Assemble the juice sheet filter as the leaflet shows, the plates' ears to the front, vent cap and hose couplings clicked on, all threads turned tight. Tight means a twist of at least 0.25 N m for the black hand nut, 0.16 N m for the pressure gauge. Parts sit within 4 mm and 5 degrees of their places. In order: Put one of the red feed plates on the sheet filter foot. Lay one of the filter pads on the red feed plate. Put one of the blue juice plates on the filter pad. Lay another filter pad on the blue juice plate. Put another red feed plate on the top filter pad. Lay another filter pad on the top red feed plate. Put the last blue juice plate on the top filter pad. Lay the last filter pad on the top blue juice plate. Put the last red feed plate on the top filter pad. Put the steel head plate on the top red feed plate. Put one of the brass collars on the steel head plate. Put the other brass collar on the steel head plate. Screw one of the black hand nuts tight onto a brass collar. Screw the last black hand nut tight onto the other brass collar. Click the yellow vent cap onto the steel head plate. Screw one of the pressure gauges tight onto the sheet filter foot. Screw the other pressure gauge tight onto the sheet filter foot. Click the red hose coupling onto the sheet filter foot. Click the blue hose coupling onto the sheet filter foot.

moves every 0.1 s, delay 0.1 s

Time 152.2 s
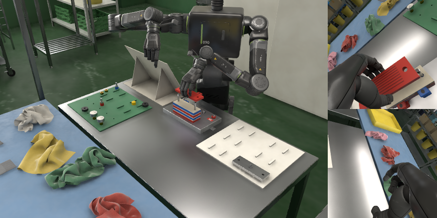C531 R490644594500600500494500400042t515508618i515585619m507544574r490540566l478539559e436618671 L529696614501600500578499562049t514485624i521421626m504421626r488421622l472427609e615681604

L497512506
hold
R501499500
Lt502456485r501507499
hold
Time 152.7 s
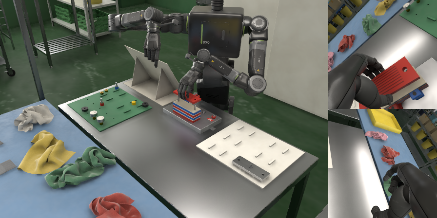C531 R490644594500600500494500400042t515508618i515585619m507544574r490540566l478539559e436618671 L528699615501600500578500562049t514485624i521421626m504420626r488420622l472427609e615683605

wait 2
L502499500
hold
L502499500
hold
Lt503456485
hold
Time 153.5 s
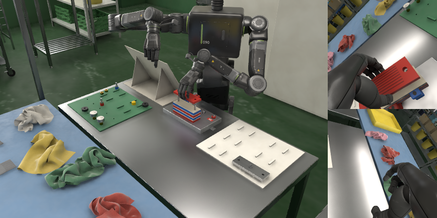C531 R490644594500600500494500400042t515508618i515585619m507544574r490540566l478539559e436618671 L528699615501600500578500562049t515485624i521421626m504420626r488420622l472427609e615683605

L501500501499499500500
L501502501498496500500
L500503502498496501500
L500504501
L501504500500499500500
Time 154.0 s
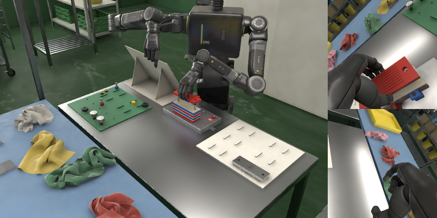C531 R490644594500600500494500400042t515508618i515585619m507544574r490540566l478539559e436618671 L528701616500600498576502565049t515485624i521421626m504421626r488420622l472427609e615684607

L502505500
L501504500
L501504500
L501503500
hold
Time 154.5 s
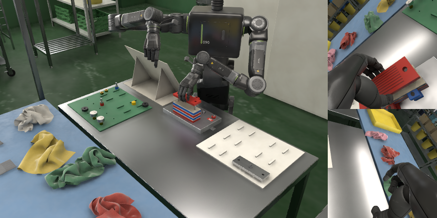C531 R490644594500600500494500400042t515508618i515585619m507544574r490540566l478539559e436618671 L528703615501600498575501566049t515485624i521421626m504421626r488420622l472427609e616685607

Lt504456485
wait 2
L501510500
L501522500
L501524500
L501518500
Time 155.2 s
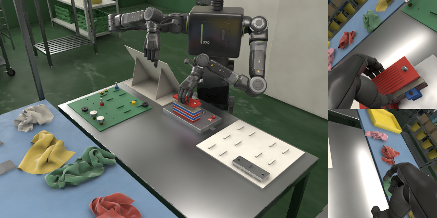C531 R490644594500600500494500400042t515508618i515585619m507544574r490540566l478539559e436618671 L528711615501600498575501566050t516485625i521421626m504421626r488420622l472427609e618687609

L501510500
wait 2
Lt502466491i499520496m500512498r500505499
Lt500488498i500507499m500504499r500502500
Lt500501500i500499500m500499500r500499500l500499500
Lt500501500i500499500m500499500r500499500l500498500
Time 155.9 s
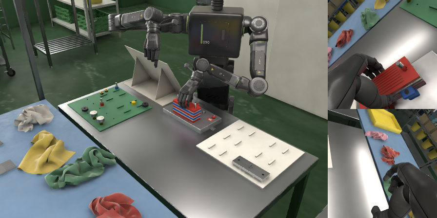C531 R490644594500600500494500400042t515508618i515585619m507544574r490540566l478539559e436618671 L528713615501600498575501566052t515487624i521420625m504420626r488420622l472427609e619687610

Lt500501500i500498500m500498500r500498500l500497500
Lt500501500i500498500m500498500r500497500l500497500
Lt500505500i500495500m500495500r500494500l500493500
Lt500510500i500490500m500491500r500490500l501488500
Lt500507500i500493500m500493500r500494500
Lt500502500i500498500m500498500r500498500
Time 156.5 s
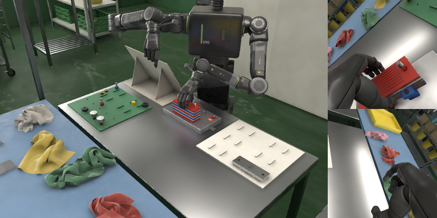C531 R490644594500600500494500400042t515508618i515585619m507544574r490540566l478539559e436618671 L528713615501600498575501566071t515496625i521410626m504411626r488410622l473413610e619688610

L501496501i500502500r500502500l500497499
L501482501e493493493
L501465500
L500452499t500499500i500501500
L502449497t500501500i500499500m500499500r500498500l500499500
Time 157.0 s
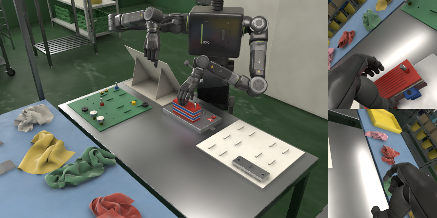C531 R490644594500600500494500400042t515508618i515585619m507544574r490540566l478539559e436618671 L528704616500600498575501566069t515495625i521412626m504411626r488412622l473410609e615684607

L510462485
L520478469l500499500e520480478
L528493457i500499500e540477475
L531501452e547482482
L530505452e546489492
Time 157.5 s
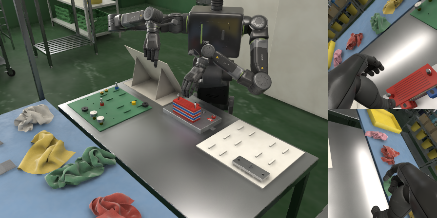C531 R490644594500600500494500400042t515508618i515585619m507544574r490540566l478539559e436618671 L537691600500600498575501566070t515496625i521410626m504411626r488410622l472408608e626675597

L530506452501500500500e542496500
L529507453e538497504
L530508453
L530507453
L530508453
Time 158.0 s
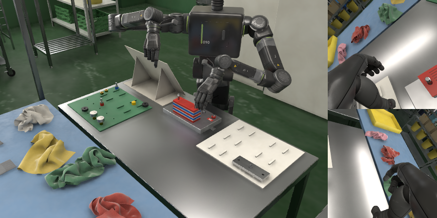C531 R490644594500600500494500400042t515508618i515585619m507544574r490540566l478539559e436618671 L551695577501600499576500566070t515496625i521410626m504411626r488410622l472408608e645671598

L530508452500500501500
L530508452
L531508452
L530509453
L530510454500500500500
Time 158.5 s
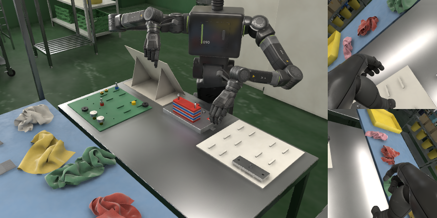C531 R490644594500600500494500400042t515508618i515585619m507544574r490540566l478539559e436618671 L566700552500600500576500565070t515496625i521410626m504411626r488410622l472408608e656667599

L530510453
L529511453
L529512454
L528514455
L528515456
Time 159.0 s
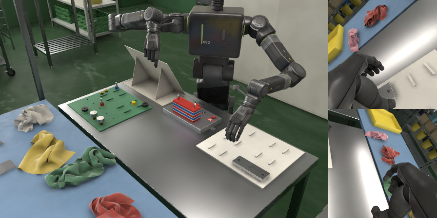C531 R490644594500600500494500400042t515508618i515585619m507544574r490540566l478539559e436618671 L582707526500600500576500565070t515496625i521410626m504411626r488410622l472408608e655663596

L525518460
L522520466
L516521476
L510520486
L504512495
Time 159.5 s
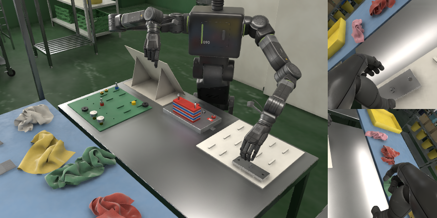C531 R490644594500600500494500400042t515508618i515585619m507544574r490540566l478539559e436618671 L592716510500600500576500565070t515496625i521410626m504411626r488410622l472408608e646663593

hold
hold
L500499501500500500500
hold
hold
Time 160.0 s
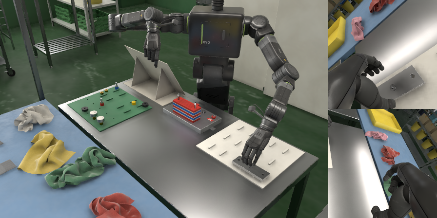C531 R490644594500600500494500400042t515508618i515585619m507544574r490540566l478539559e436618671 L592719509500600500576500565070t515496625i521410626m504411626r488410622l472408608e646663593

L501509501
L501520501
L501526501
L500524501
L500520501
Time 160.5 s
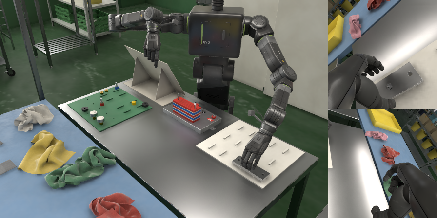C531 R490644594500600500494500400042t515508618i515585619m507544574r490540566l478539559e436618671 L592728509500600500576500565070t515496625i521410626m504411626r488410622l472408608e642666593

L501515501
L501507501
hold
hold
Lt500495500i500504500m500505500r500504500l500505501
Lt500489500i500510500m500511500r500510500l500511501
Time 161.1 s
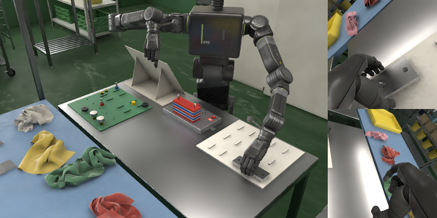C531 R490644594500600500494500400042t515508618i515585619m507544574r490540566l478539559e436618671 L592732509500600500576500565070t515496625i521410626m504411626r488410622l472409608e640667594

Lt500489500i500511500m500512500r500511500l500512500
Lt500489500i500511500m500512500r500511500l500510500
Lt500501500i500501500m500501499l500503500
Lt501485498i500507499m500504498r500502499
Lt502467492i499514497m500508497r500504499
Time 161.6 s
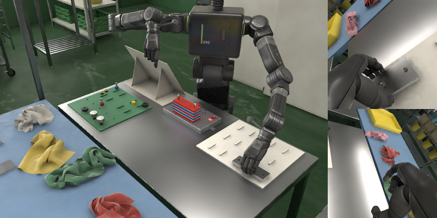C531 R490644594500600500494500400042t515508618i515585619m507544574r490540566l478539559e436618671 L592732509500600500576500565053t516488625i521421626m504420626r488421622l473423610e640667593

Lt503455486i499521495m500512497r500506499
Lt503458487i499522496r500506499
Lt503456485i500525494m501516496l500503500
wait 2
L500495500
L500488501
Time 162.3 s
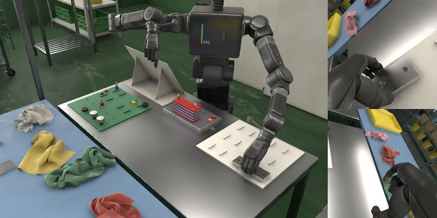C531 R490644594500600500494500400042t515508618i515585619m507544574r490540566l478539559e436618671 L592732510500600500576499565050t516485625i521421625m504420625r488421622l472425610e640667593

L500479500
L500470500
L500465500e513489496
L500468501e511489496
L500477501e506492497
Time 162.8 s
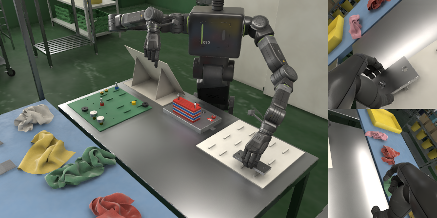C531 R490644594500600500494500400042t515508618i515585619m507544574r490540566l478539559e436618671 L592721509500600500576500565050t516485625i521421625m504421625r488421622l472425610e646664593

L500488501e502496498
Le499498499
hold
hold
hold
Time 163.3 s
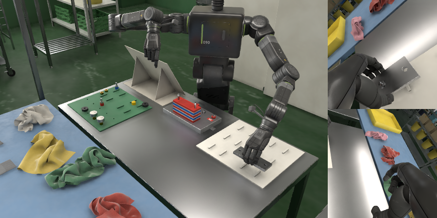C531 R490644594500600500494500400042t515508618i515585619m507544574r490540566l478539559e436618671 L592719509500600500576500565050t516485625i521421625m504421625r488421622l472425610e646663593

hold
hold
L499495502
hold
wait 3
L498484512
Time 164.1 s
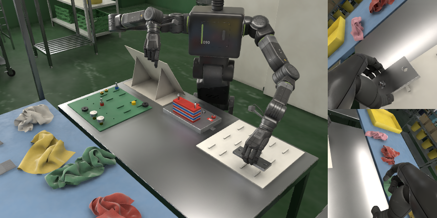C531 R490644594500600500494500400042t515508618i515585619m507544574r490540566l478539559e436618671 L592719510500600500576500565050t516485625i521421625m504421625r488421622l472425610e646663593

L495472526t501456485i499525495m500515497r501506499
L492468541
L490473550
L487476555e529499514
L484477556e524499513
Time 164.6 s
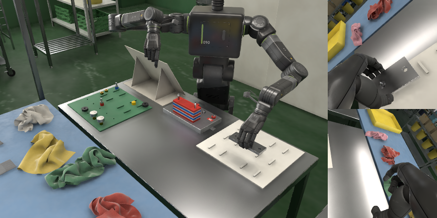C531 R491644594500600500494500400042t515508618i515585619m507544574r490540566l478539559e436618671 L587707529500600499576500565050t515485625i521421626m504420626r488421622l472425610e661663599

L481481555e516501510
L477482554e508503507
L474484552e500504503
L471484551e493506500
L468486550e485509496
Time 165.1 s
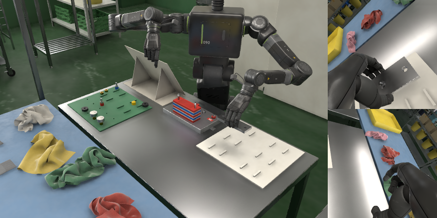C531 R490644594500600500494500400042t515508618i515585619m507544574r490540566l478539559e436618671 L574699559500600500576500565050t515485625i521421626m504421626r488421622l472425610e665665603

L466487549e478510494
L464487548500501499500e471511492
L464487546e466511491
L463488546e461512491
L463489547e457511491
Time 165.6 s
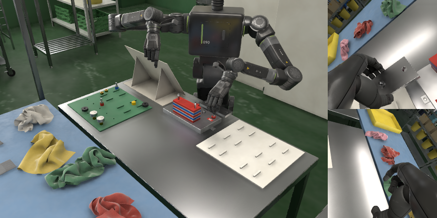C531 R490644594500600500494500400042t515508618i515585619m507544574r490540566l478539559e436618671 L557695581501600500576499565050t515485625i521421626m504420626r488421622l472425610e650672600

L463489547500501499500
L463490547
L464491546
L465493545500501500500
L467499542
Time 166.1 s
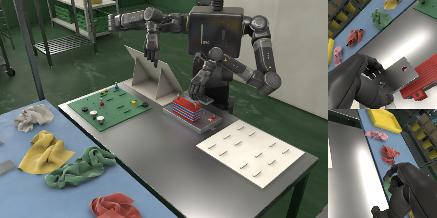C531 R490644594500600500494500400042t515508618i515585619m507544574r490540566l478539559e436618671 L537691604502600500577499564050t515485625i521421626m504420626r488421622l472425610e624677599

L471506537
L481514526
L490517515
L497512506
hold
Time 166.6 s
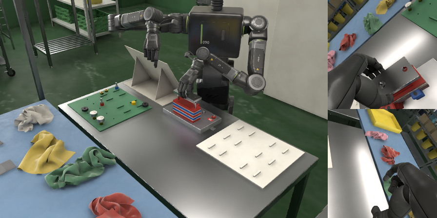C531 R490644594500600500494500400042t515508618i515585619m507544574r490540566l478539559e436618670 L528699616502600500577498564050t515485625i521421626m504420626r488421622l472425610e614681604

hold
hold
hold
hold
hold
L502497500
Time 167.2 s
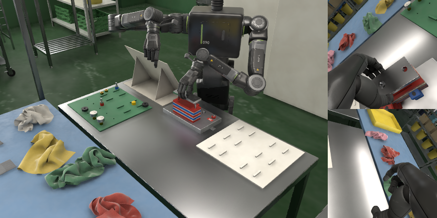C531 R490644594500600500494500400042t515508618i515585619m507544574r490540566l478539559e436618671 L528699616502600500577499564050t515485625i521421626m504420626r488421622l472425610e614681604

hold
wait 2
L501497500
L501499500
L501501500
L501502501
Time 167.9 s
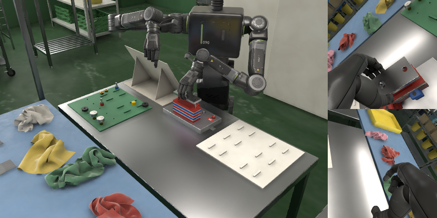C531 R490644594500600500494500400042t515508618i515585619m507544574r490540566l478539559e436618671 L528700615502600500577499564050t515485625i521421626m504420626r488421622l472425610e614682604

L501502501
L501502501
L501502501
L501501501
L502500500500500500500
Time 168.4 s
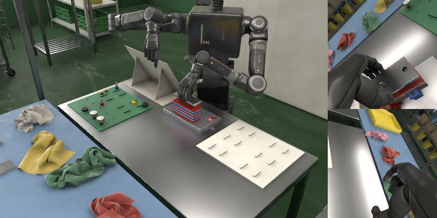C531 R490644594500600500494500400042t515508618i515585619m507544574r490540566l478539559e436618671 L528703615502600500577499564050t515485625i521421626m504420626r488421622l472425610e615682605

hold
hold
hold
L501506501
L501514501e505503502
L501516501e506503502
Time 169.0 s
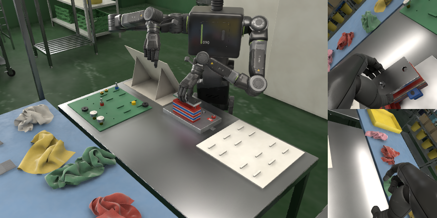C531 R490644594500600500494500400042t515508618i515585619m507544574r490540566l478539559e436618671 L528706615502600500577498564050t515485625i521421626m504420626r488421622l472425610e617683606

L501510500e504502502
L501503500e501501501
L501499501
hold
hold
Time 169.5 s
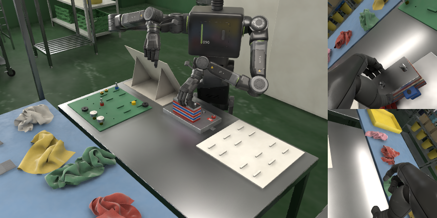C531 R490644594500600500494500400042t515508618i515585619m507544574r490540566l478539559e436618671 L528710615502600500577499564050t515485625i520421626m504421626r488421622l472425610e618684606

L501501501t500477495i500513498m500508498r500503500
Lt501500500i500501500m500501500r500501500
Lt500501500i500499500m500499500r500499500l500499500
Lt500501500i500498500m500498500r500498500l500498500
Lt500501500i500498500m500498500r500497500l500497500
Lt500501500i500497500m500497500r500497500l500496500
Lt500508500i500492500m500493500r500492500l500489500
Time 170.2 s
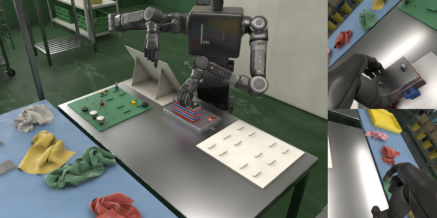C531 R490644594500600500494500400042t515508618i515585619m507544574r490540566l478539559e436618671 L528710616502600500577499564056t515489625i521417626m503417626r488417622l472422610e618684606

Li500491500m500492500r500491500l500488500
Lt500505500i500495500m501496500r500495500
Li501500500r500500499l500497499
L501490500t500499500i500503500r500502500
L501474500m500501500
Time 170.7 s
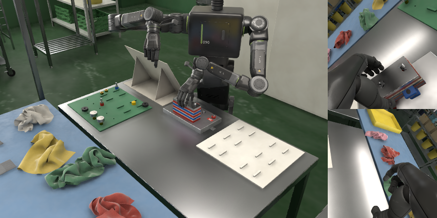C531 R490644594500600500494500400042t515508618i515585619m507544574r490540566l478539559e436618671 L528708616502600500577498564069t515495625i521411626m504411626r488411622l473413610e618684606

L501457500m500501499
L501448499e479480484
L510452491e492467472
L523463478e517457463
L535473467501499500500e539454464
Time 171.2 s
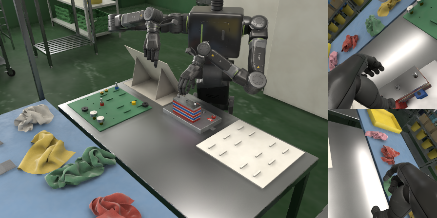C531 R490644594500600500494500400042t515508618i515585619m507544574r490540566l478539559e436618671 L533686610502600500577499564067t515495625i521412626m504412625r488412622l473413610e615671595

L540479463501497500500e547465476
L541481462500494500500e546478489
L540483463500492500500e544486496
L540484464500490500500
L541484465500490500500
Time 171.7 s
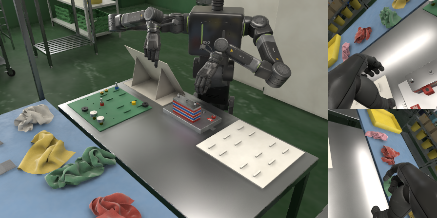C531 R490644594500600500494500400042t515508618i515585619m507544574r490540566l478539559e436618671 L552678592501600501569499572067t515495625i521412626m504412625r488412622l473413610e639659589

L542484466500490500500
L545485467500489500500
L547485470500489501500
L549484474499490501500
L549479478499490500500
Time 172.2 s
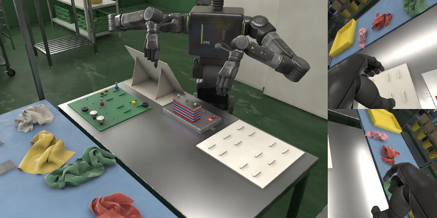C531 R490644594500600500494500400042t515508618i515585619m507544574r490540566l478539559e436618671 L575671576500600500555500583067t515495625i521412626m504412625r488412622l473413610e661653594

L547473482500489500500e536477513
L544467486500490500500
L542464489500491500500
L538462491500493500500
L534463492
